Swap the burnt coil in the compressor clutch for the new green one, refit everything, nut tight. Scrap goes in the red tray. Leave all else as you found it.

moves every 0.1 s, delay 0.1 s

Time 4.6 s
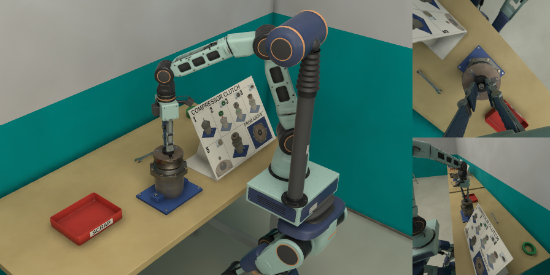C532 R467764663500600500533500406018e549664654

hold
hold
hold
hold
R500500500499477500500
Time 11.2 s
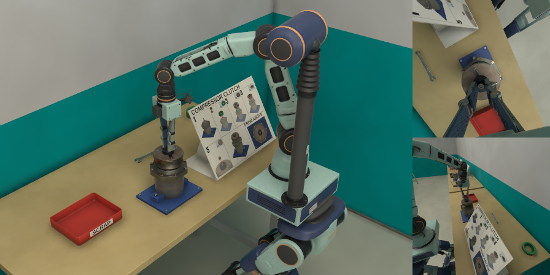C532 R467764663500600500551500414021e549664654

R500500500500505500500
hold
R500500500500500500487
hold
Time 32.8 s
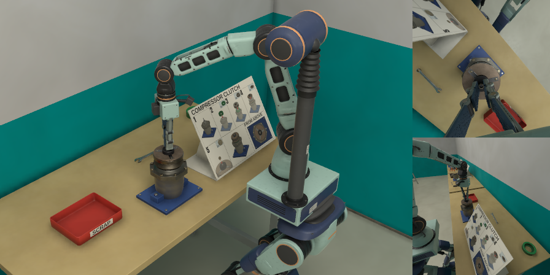C532 R467763663500600500535500406013e549664654

hold
hold
R500500500500487500495
R500500500500465500500
R500500500500451500500
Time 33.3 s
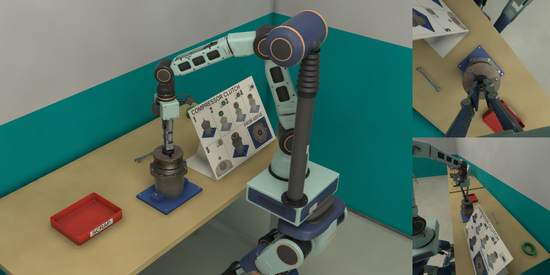C532 R467763663500600500543500410012e549664654

R500500500499447500500
R500500499499447500500
R501500499500446500500
R501500499500446500500
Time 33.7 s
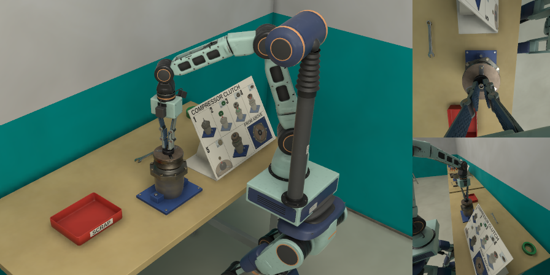C532 R467763663500600500594500465012e549664656

R501500499499445500500
R501500499499445499500
R501500499499446499500
R502500499499447500500
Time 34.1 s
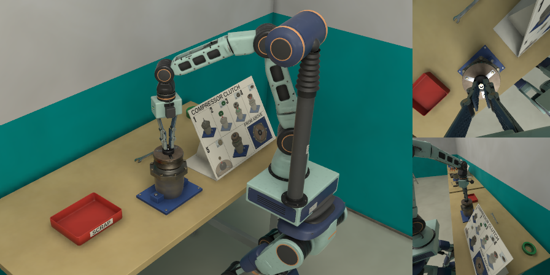C532 R467763663500600500589500546012e549664657

R502500499500446500500
R502500499500446500500
R502500500499446499500
R502500500499446499500
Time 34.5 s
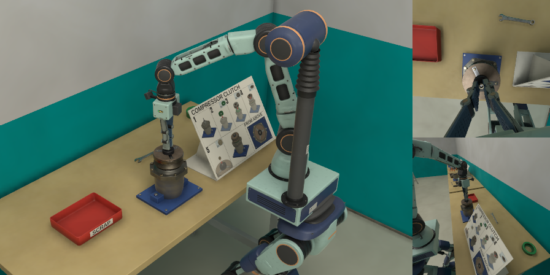C532 R467763663499600500528500596012e550664658

R502500500500446499500
R502500500500446500500
R502500500500446500500
R502500500500446500500
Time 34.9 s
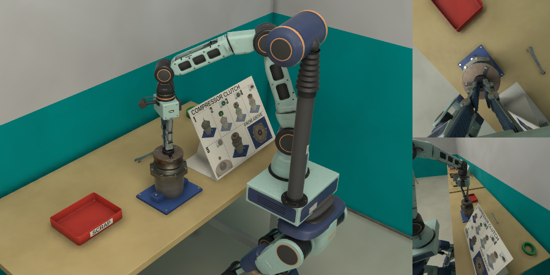C532 R467763663500600500449500586012e550664660

R502500500500446500500
R502500501499446500500
R501500501499446499500
R501499501500459499500
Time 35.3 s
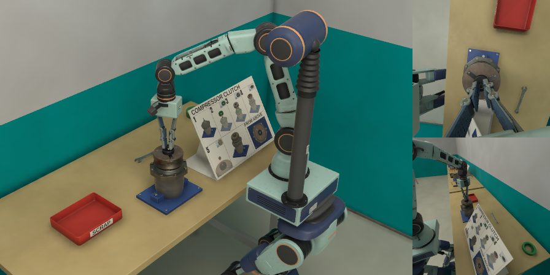C532 R467763662499600500402499521012e550664662

R501498500500480500500
R501498500
hold
R500500500500500500500
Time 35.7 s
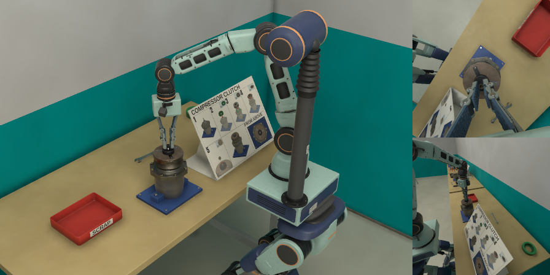C532 R467762662500600500401500483012e550665663

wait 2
R499490503500502500500
R497482508500505500500
R489482522500511500500
R481488536500516500500e484506508
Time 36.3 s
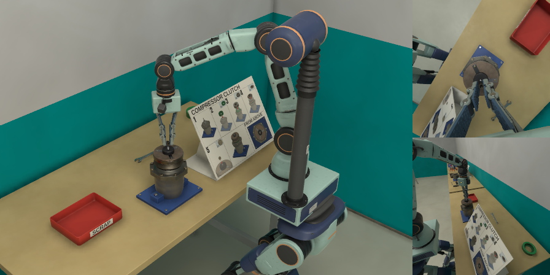C532 R466758664500600500401500486012e551664663

R477495545500518499500
R477500545501518500500
R477507546501519500500
R478514544501519501500
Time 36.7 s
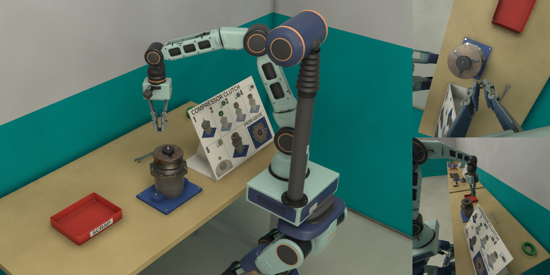C532 R457755682501600500401501512012e542668668

R480524540501518501500
R483532536501519501500
R486540529501519500500
R488544522501518501500
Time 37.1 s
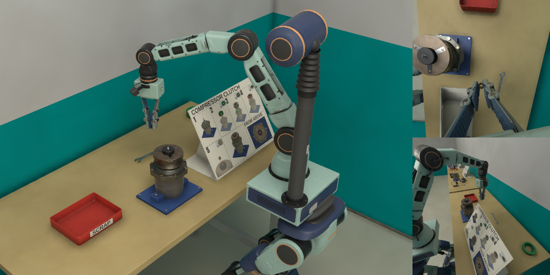C532 R449764700501600499408501540012e530676676

R491549516501519501500
R495550511501519501500
R496551507501518501500
R498551504500518500500
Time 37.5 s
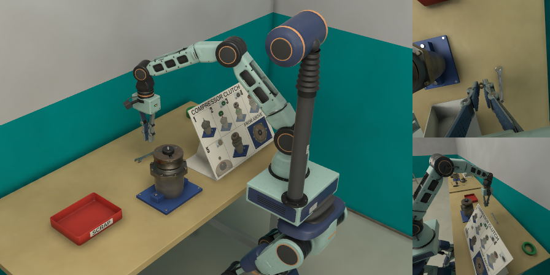C532 R445785708500600500424500565012e521684681

R499550502500518500500
R500547501501517501500
R501537499501513501500
R501525500500509500500
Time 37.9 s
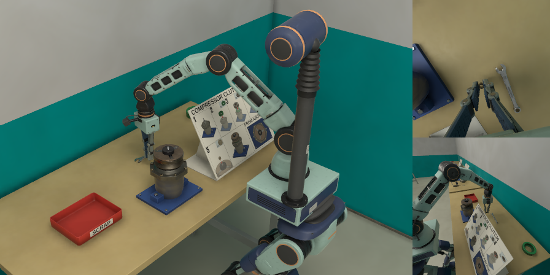C532 R444807709500600500444500583012e514693683

R500516500500505500500
R499510500
R500504499
R501503499
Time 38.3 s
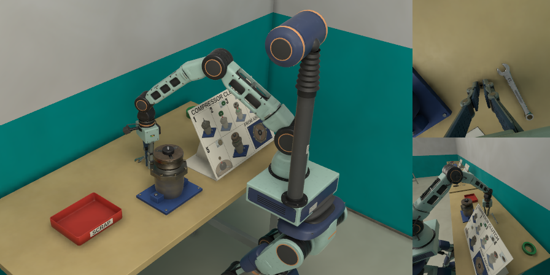C532 R444815709500600500451500587012e511696683

hold
hold
R500500500500500500500
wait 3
R500500500500500500510
hold
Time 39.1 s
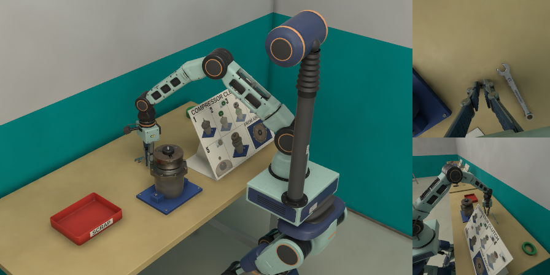C532 R444815709499600500451499587012e511696683

hold
R500501500
R500498500
R500490499499501499500
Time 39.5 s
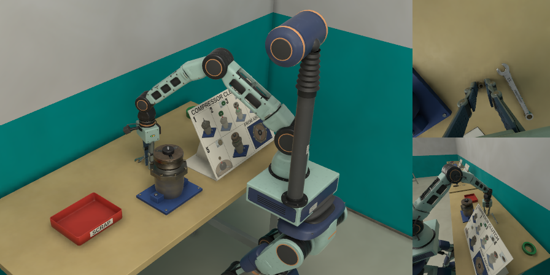C532 R444815709499600500452499587022e511695683

R500477499500505499539
R501463500500512500500
R501453499500516500500
R501450498500518500500
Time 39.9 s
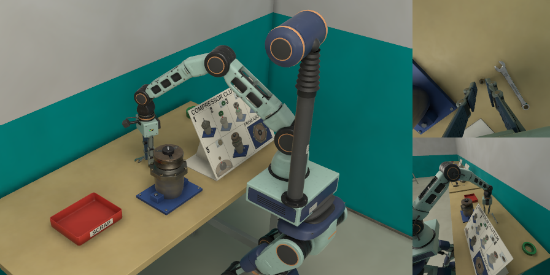C532 R444806709500600500460500591031e514691681

R501450495500519500500
R503450494500518499500
R505451490500518499500
R507452485500519499500
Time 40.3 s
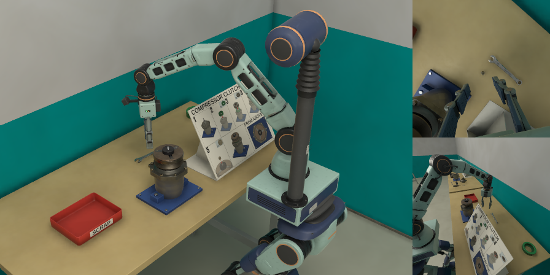C532 R445783707499600500486500599062e521683676

R509455480500518500500
R513460475500518500500
R517466468500518499500
R519474461500519499500
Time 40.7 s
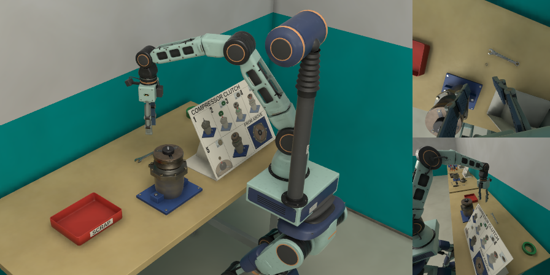C532 R449764699499600500515500599062e530675668

R520482457499519499500
R522491456499518499500
R523498455500518499500
R522504455500518499500
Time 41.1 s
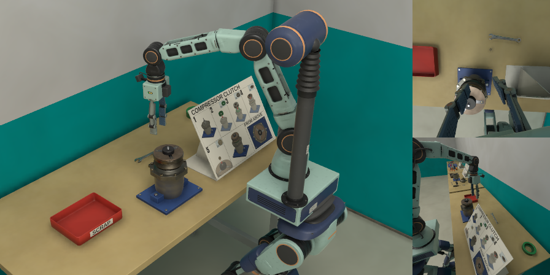C532 R458755680499600500542500591062e542667659

R520511461500517500500
R513521474499514500500
R507525486499509499500
R502523495499504499500
